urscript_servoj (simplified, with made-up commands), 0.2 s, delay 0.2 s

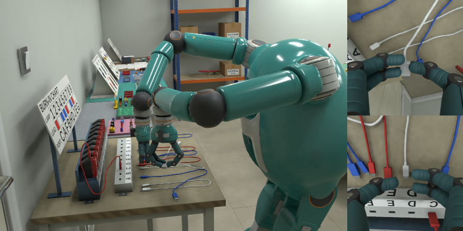R joints 109 37 -121 86 110 -50 -33, 500 -126 37, 3 -4 -100, -4 100 -4, 19, tips 0 -18 129, 12 17 131, -12 18 131. L joints 86 35 -77 97 81 -88 55, 433 41 81, 2 7 -100, -91 40 1, 8, tips 0 14 130, 12 -9 130, -12 -13 131. Torso joints 481. Base. Camera 521 1140 587, -11 -95 -29, -99 12 -4
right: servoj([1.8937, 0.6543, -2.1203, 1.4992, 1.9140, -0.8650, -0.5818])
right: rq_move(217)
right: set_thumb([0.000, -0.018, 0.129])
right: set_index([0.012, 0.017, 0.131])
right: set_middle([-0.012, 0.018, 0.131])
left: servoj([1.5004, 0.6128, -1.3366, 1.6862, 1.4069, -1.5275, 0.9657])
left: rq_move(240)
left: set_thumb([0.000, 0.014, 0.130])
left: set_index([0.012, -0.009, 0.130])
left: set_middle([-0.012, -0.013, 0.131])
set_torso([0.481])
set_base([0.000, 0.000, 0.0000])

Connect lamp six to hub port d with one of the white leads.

right: servoj([1.8674, 0.5775, -2.1701, 1.4595, 1.8862, -0.8384, -0.5248])
right: set_index([0.012, 0.018, 0.131])
left: rq_move(255)
left: set_thumb([0.000, 0.004, 0.124])
left: set_index([0.012, -0.002, 0.126])
left: set_middle([-0.012, -0.003, 0.126])
set_base([0.000, 0.000, -0.0001])
